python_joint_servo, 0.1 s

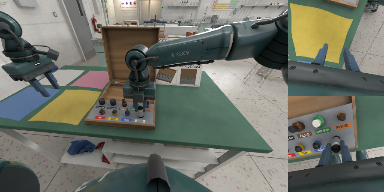R joints 116 5 -106 94 -64 77 -98, 387 50 880, 0 0 -100, 1 -100 0, 22. L joints 143 75 -125 105 -74 103 117, 385 408 954, 0 0 -100, -100 1 0, 41. Torso joints 245. Base. Head 6 40. Camera 114 8 1182, 76 8 -64, 10 -100 0
right.servo_j([2.023, 0.091, -1.842, 1.649, -1.124, 1.335, -1.715])
right.gripper.move(0.022)
left.servo_j([2.491, 1.312, -2.175, 1.827, -1.294, 1.797, 2.042])
left.gripper.move(0.041)
torso.move(0.245)
base.move(0.000, 0.000, 0.000)
head.move(0.098, 0.700)

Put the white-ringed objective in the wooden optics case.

right.servo_j([2.030, 0.089, -1.858, 1.649, -1.116, 1.321, -1.722])
right.gripper.move(0.017)
left.servo_j([2.492, 1.312, -2.175, 1.827, -1.293, 1.798, 2.041])
